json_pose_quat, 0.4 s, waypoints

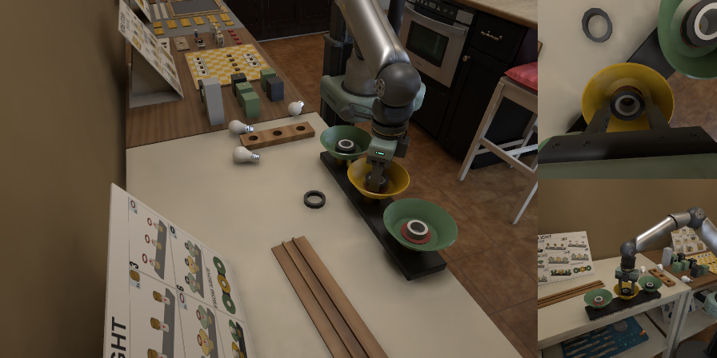R 553 -263 905, 0 0 -100, -73 69 0, 51. Base. Camera 1055 -657 1424, -73 21 -65, 30 95 -3
{"arm": {"position": [0.553, -0.263, 0.905], "rotation": [0.001, 0.396, -0.918, 0.000], "gripper": 0.051}, "base": [0.000, 0.000, 0.000]}

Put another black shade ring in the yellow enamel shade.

{"arm": {"position": [0.554, -0.263, 0.903], "rotation": [0.001, -0.025, -1.000, 0.000], "gripper": 0.046}, "base": [-0.001, 0.000, 0.000]}
